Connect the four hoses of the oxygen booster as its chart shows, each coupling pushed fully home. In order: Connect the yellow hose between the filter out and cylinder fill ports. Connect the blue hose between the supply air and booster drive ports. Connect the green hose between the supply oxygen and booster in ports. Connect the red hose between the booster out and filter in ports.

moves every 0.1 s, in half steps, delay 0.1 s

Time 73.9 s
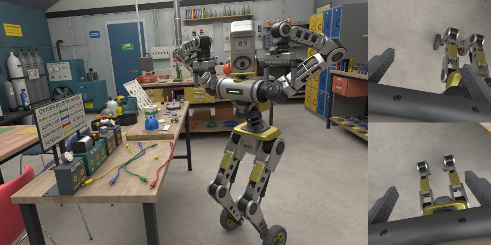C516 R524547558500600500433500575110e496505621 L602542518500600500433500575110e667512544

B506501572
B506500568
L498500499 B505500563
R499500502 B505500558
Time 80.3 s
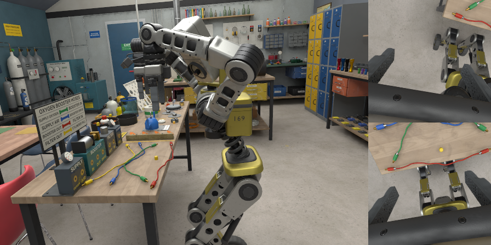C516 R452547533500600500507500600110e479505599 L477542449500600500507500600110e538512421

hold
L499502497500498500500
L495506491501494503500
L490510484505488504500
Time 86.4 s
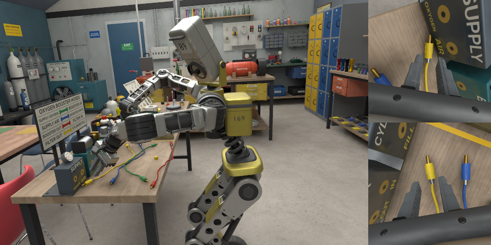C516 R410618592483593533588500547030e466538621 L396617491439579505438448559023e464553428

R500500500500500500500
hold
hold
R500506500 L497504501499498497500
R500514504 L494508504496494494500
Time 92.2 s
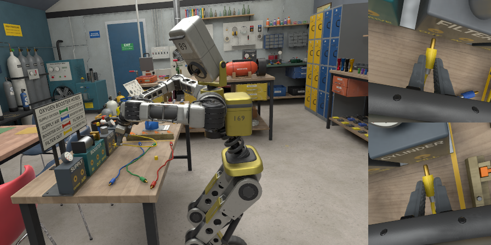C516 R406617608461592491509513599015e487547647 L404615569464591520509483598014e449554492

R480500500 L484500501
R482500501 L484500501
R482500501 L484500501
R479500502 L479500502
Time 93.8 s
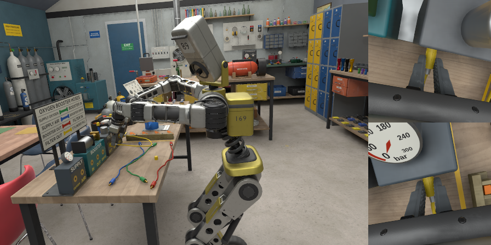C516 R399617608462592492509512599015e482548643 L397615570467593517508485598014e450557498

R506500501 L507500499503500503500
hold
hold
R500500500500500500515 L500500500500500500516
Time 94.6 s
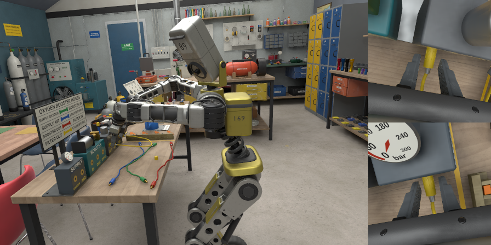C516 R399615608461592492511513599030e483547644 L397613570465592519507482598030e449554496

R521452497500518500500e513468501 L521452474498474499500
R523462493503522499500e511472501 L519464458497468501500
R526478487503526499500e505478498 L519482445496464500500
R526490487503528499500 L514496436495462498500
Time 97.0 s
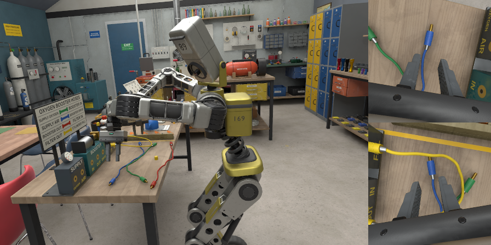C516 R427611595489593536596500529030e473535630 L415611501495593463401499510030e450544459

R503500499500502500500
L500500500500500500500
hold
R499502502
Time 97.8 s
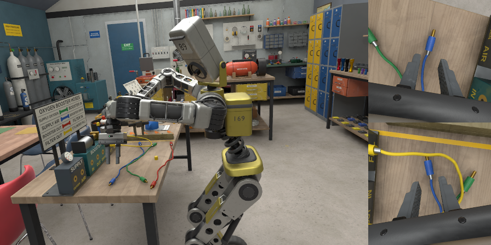C516 R428613595490593536596500527030e473536630 L416613498497593463400500509030e450545457

R494556523 L500556476500508500500
R493554521 L497552477
R494544517 L498544481
R496534514e499530511 L498534486
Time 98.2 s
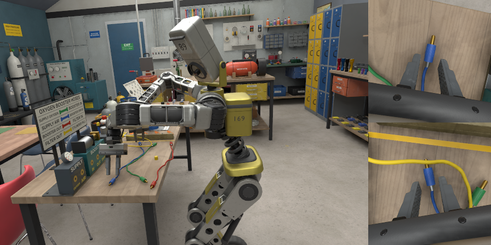C516 R426624600490593536597500526030e472542631 L415624493494593463401500514030e450550453

R498522508 L498524490
R499514506 L498512495
hold
L500502500
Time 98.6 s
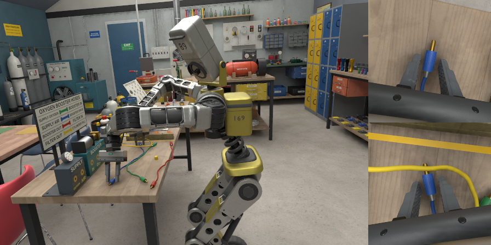C516 R426629602490593536597500526030e472546632 L415629491494593463401500514030e450553452

hold
hold
R500500500500500500470 L499500502500500500470
hold
hold
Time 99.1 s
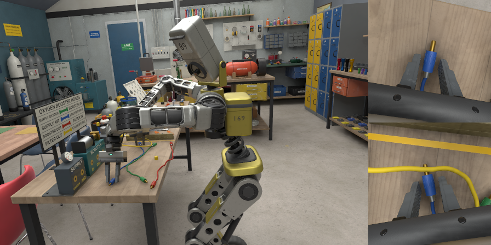C516 R426629602490593536597500526022e472546632 L415629491494593463401500514025e450553452

hold
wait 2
R500490496500498500500 L501490503500504500500
R502480492500494500500 L503476508500510500500
R503462484500488500500 L500452513500516500500
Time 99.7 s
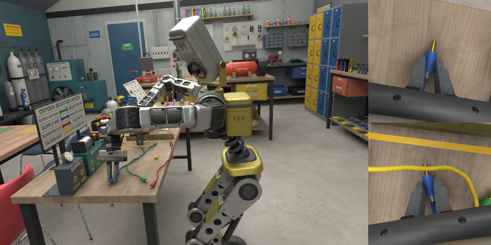C516 R426627601490593536596500528015e472545632 L415627492493593463402500517015e450551452

R501446478500484500500 L498434514500524500500
R494436471500482500500 L491430509500530500500
R487438466500480500500 L487438500500532500500
R480450458500476500500 L483456494500534500500
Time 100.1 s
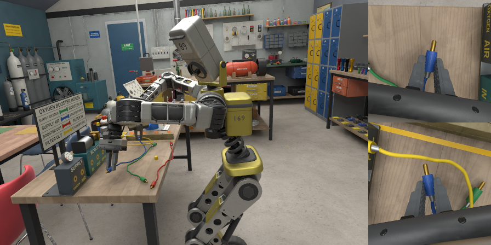C516 R425615595485593534592500540015e473540631 L413614494486593465407500537015e452544450

R476466456500472500500 L481474493500536500500
R473476453500470500500 L479484493500536500500
R472484450500470500500 L479484493500536500500
R471486447500470500500 L479486493500536500500
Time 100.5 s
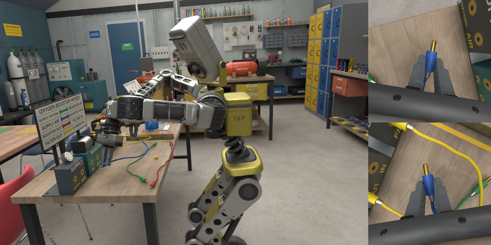C516 R420610587479593531582500557015e471538628 L410609492478593469418500557015e454543447

R471488449500468500500 L479490493500536500500
R471490447498468499500 L480496495500536500500e510494483
R474496446498470499500 L482500496500538500500
R475500444499470502500 L483506499500538500500
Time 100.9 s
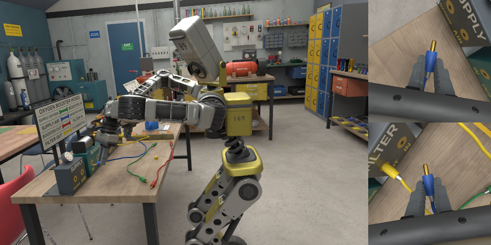C516 R414608576473593525567500574015e467537621 L405608491471593476437500577015e456542443

R475504444499470502500e483500466 L483508499500536500500
R477506445500470500500 L482510501500536500500
R477506445500470500500 L482510501500536500500
R475508444500468500500 L483510499500536500500
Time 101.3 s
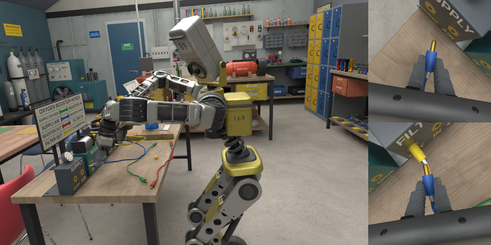C516 R409608564467593519549500587015e463538614 L402609491466593485460500592015e457543440

R475506444500468500500 L483508499500536500500
R477510445497470501500 L485512500500536500500
R479516451497470501500 L484516501500536500500
R483526461500470500500 L487522500499536502500
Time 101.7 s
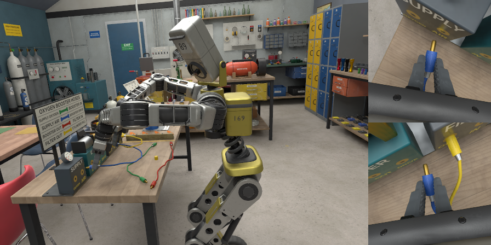C516 R403611551464593509525500597015e459542606 L398612491463593496489500599015e459546436

R486530469500474500500 L489524499500532500500
R489528480500480500500 L493522501500524500500
R492520488499486502500 L495514502502516501500
L498506499500508500500
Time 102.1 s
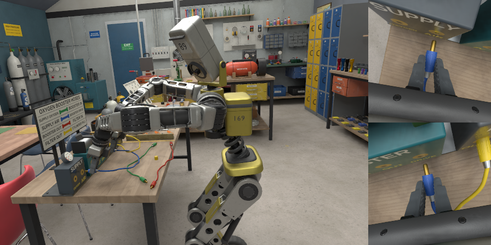C516 R401616547463593504510500599015e458545604 L396617491462593502506500600015e459548435

hold
R500500500 L500500500
hold
hold
R494500499501500498500 L496500500
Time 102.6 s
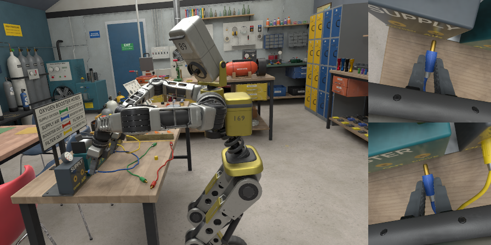C516 R401617546462592503509500600015e458546604 L396617491463593503509500600015e459549434

R487498500 L488500501
R481498502 L484500501
R483500503 L484500501
R482500501 L482500501500502500500
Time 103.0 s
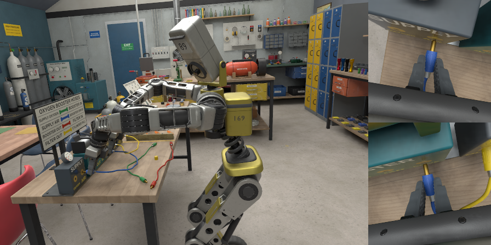C516 R397617547463593504509500600015e457547602 L393617491463593503508500600015e458549436

R480500500 L481500502
R476500504 L477500503501500503500
R470500504500502504500 L468498503
R463500505499502506500 L463498503501500507500
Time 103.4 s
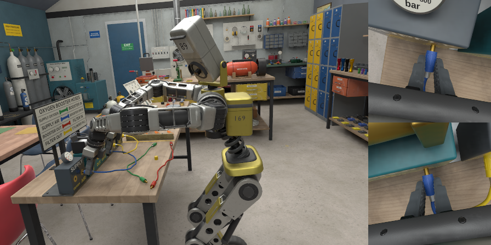C516 R395617547464593504509500600015e457548600 L390617492463593503509500600015e457550438

R460498506500500509500 L462498502
R454498505 L454498503502500510500
R448498507499500511500 L449496505501500512500
R448498507499500513500 L450498504
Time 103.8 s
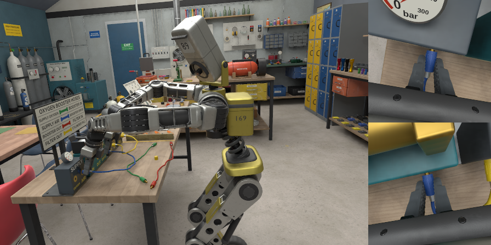C516 R394617547464593504509499600015e456549599 L389617492464593503508501600015e456551439

hold
L454496503
hold
R455498506 L456496504
R474498504498500508500 L475498502505500509500
R499500502498500504500 L497500501504500506500e508490488
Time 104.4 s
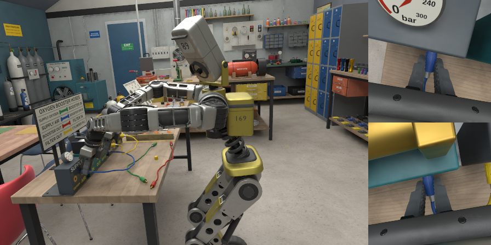C516 R393617547464593504509499600015e456549599 L389617492464593502509501600015e456551440

R506500501 L504500500503500503500
hold
hold
L502498501
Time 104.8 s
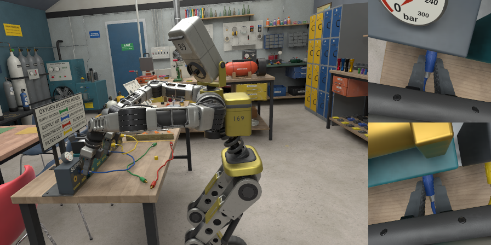C516 R393617547462593503509500600015e456548601 L389617492463593503509500600015e457549438

hold
R504500502501500498515 L502498501500500500515
R502500501 L500500500
R498494499500502500500 L498494499
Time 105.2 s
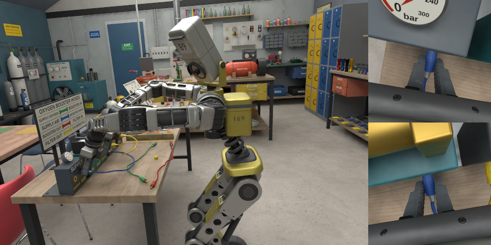C516 R394617547463593503509500600031e456548601 L389617492463593503509500600030e457549438

R503484499500504500500 L503482499500496500500
R510470502500510500500 L513464500500490500500
R523456508500516500500 L529452500500480500500
R534454513500522500500 L539454500500472500500
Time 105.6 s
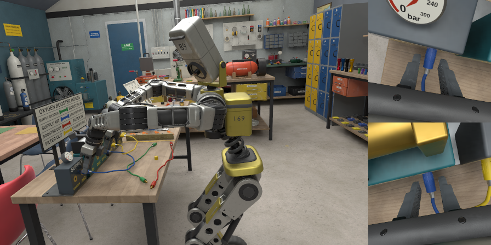C516 R394614547463593505512500599030e457546601 L390613492463593502505500600030e458548438

R543466526500526500500e514462522 L548472500500466500500
R549484538500530500500 L554488503500464500500
R552496546500532500500 L556498503498462499500
R554500546500532500500 L556500503498460499500
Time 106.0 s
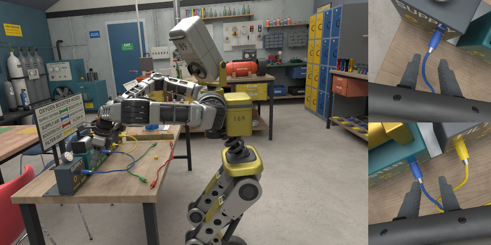C516 R403607552464593511530500595030e460539606 L400607492463593494482500598030e460543436

R554500546501532498500 L557500504501460498500
R552500546501532498500 L557502504501460498500
R551500543500532500500 L553502504500462500500e497486512
R546502539500532500500 L545502503500462500500e495486515
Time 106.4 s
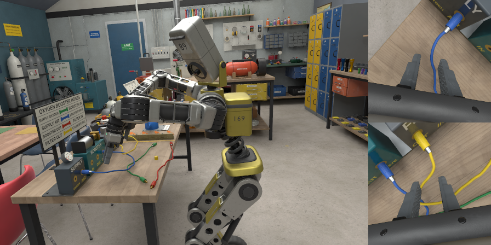C516 R416607563469593520554500584030e464536615 L413607493467593482452500587030e459540438

R537502530500532500500 L537504501500460500500
R527504523501534498500 L530508501501460498500
R521504521501534498500 L523510502500462500500
R520504518500532500500 L522510501500462500500
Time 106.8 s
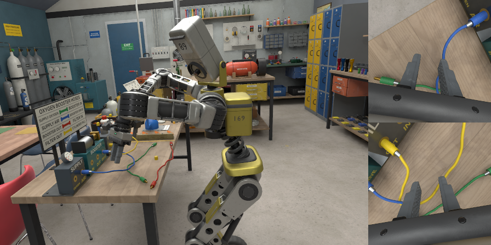C516 R423607569474593527573500568030e466535617 L421608493474593474429500570030e457539442

R520504518500532500500 L522508501500460500500
R519502515500532500500 L522508501500460500500
R519504515501532498500 L521508503500462500500
R518504517500532500500 L522508501500462500500
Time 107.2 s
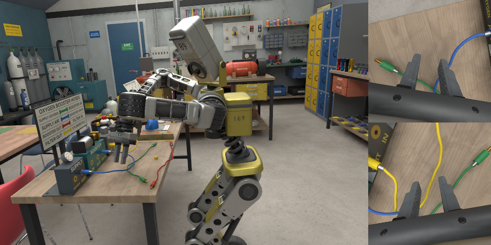C516 R427608572480593532586500552030e466535618 L425609493481593467413500550030e456540445

R518504517500532500500 L522508501500462500500
R521504516500532500500e504494502 L521508503501460498500
R521504516500532500500 L522508501501460498500
R518502517500532500500 L522508501500462500500
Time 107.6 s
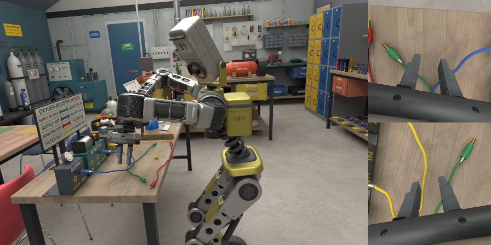C516 R431609576490593536596500527030e467534619 L430611494493593463402500520030e454542448

R518502517500532500500 L521508503500462500500e497500507
R518504517500532500500 L521508503500462500500
R521504516500532500500 L522508501500462500500
R521504516501532498500 L522510499500462500500
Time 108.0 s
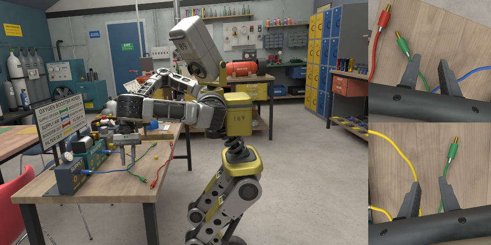C516 R435609580498593537600500504030e467535621 L434613494503593463400500492030e453542449

R521504516501532498500 L522510501500460500500
R518504517500530500500 L522508501500460500500
R520504518500530500500 L522508501500462500500
R519502515500532500500 L521508503500462500500
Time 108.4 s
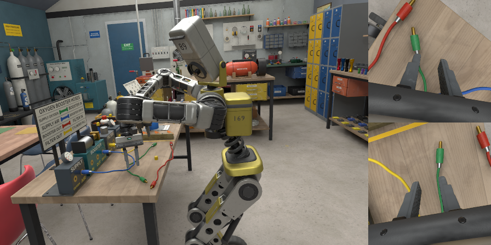C516 R440610584507593537598500481030e469536624 L439615494514593465407500463030e453544448

R519502515500532500500 L521508503500464500500
R516504514500526500500 L517506501500468500500
R513502510500518500500 L513504500500476500500
R506502505500512500500 L508504502500486500500
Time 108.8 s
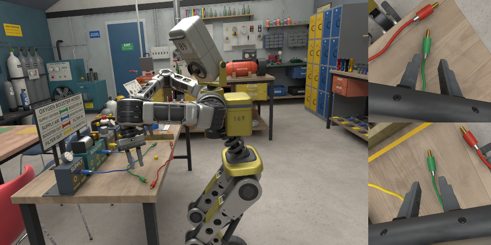C516 R443611587514593535593500462030e470536626 L443616495521593469418500443030e454545446

hold
hold
R500500500
hold
R502502501 L501502498
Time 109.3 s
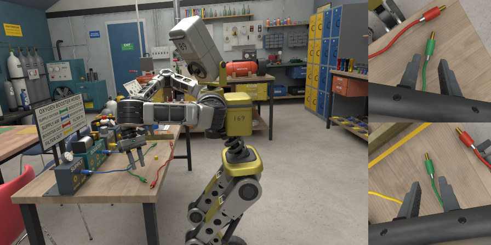C516 R444611587516593534590500457030e471537627 L444617495523593470422500438030e454546446

R503512503500498500500 L502508496
R505526509500496500500 L505518494
R508542517500494500500 L509532489500498500500
R511552520500494500500e502518510 L510540487e502512492
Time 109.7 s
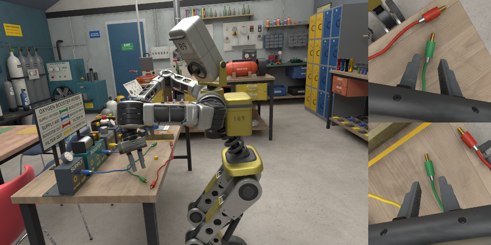C516 R445616589515593534591500460030e471539628 L445621494523593470422500438030e454547445

R511554520 L508538486
R509550519 L508532488
R508542517 L506526492
R506530511 L504520495
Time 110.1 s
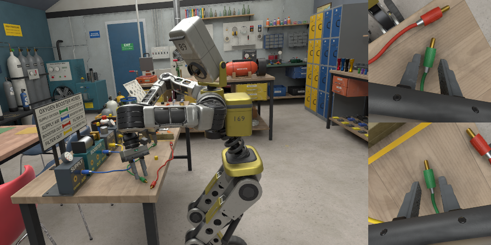C516 R447627593515593535592500461030e471544630 L447628491523593471422500437030e454550444

R504520506 L503512497
R501510503 L503506497
L501502498
hold
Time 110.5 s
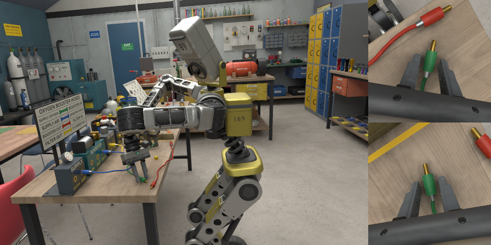C516 R447629594515593535592500461030e471545631 L447629491523593471422500437030e454551443

R500500500
hold
R500500500500500500470 L500500500500500500470
hold
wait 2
